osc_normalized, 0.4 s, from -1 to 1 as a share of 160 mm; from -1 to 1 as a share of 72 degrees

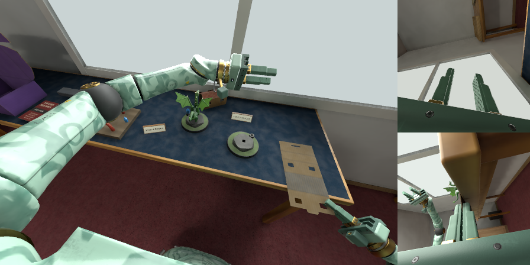R 421 -382 1, 61 79 1, 1 1 -100, 1. L 627 -82 320, 9 -100 -1, 42 5 -91, 32. Base. Camera 177 19 548, 62 16 -76, 25 -97 0

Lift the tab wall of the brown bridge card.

[-0.004, 0.016, 0.126, -0.002, -0.032, 0.008, 0.99, 0.000, 0.000, 0.000, 0.000, 0.000, 0.000, 0.42, 0.000, 0.000, 0.000]
